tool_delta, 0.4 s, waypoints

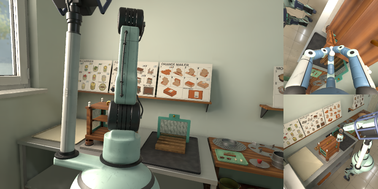R -79 227 1039, 2 100 6, 17 -7 98, 6, tips 0 -9 145, 12 7 145, -9 6 145. Base. Camera 533, 1 14 99, 100 -5 0

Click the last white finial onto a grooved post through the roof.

R498501496500500500505t500518489i475486483m524486481 B500499500
